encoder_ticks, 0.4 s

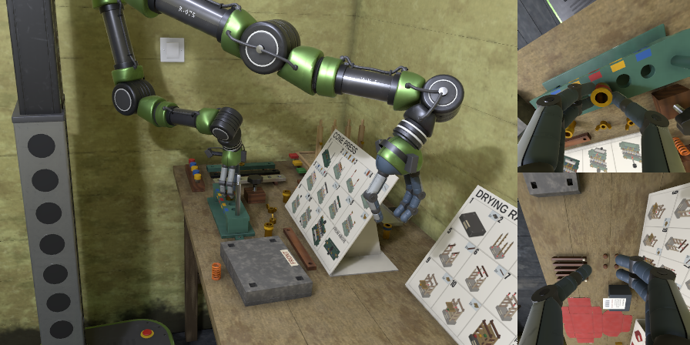R joints 42 64 22 -28 -115 -47, 529 -683 286, 0 0 -100, 100 0 0, 34, tips 0 -26 146, 12 25 147, -12 25 147. L joints -50 8 84 -37 -101 -80, 396 -64 88, -3 -3 -100, 58 81 -4, 20, tips 0 18 145, 12 -20 146, -12 -19 146. Torso joints 762. Base. Camera -29 -1431 700, 33 87 -36, 94 -33 5
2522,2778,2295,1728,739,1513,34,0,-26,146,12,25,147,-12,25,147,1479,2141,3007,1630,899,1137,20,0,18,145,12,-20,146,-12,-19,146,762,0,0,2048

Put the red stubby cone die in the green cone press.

2522,2778,2294,1728,740,1513,35,0,-27,146,12,25,147,-12,25,147,1479,2143,2984,1632,916,1151,5,0,3,140,12,-6,142,-12,-6,142,762,0,0,2048
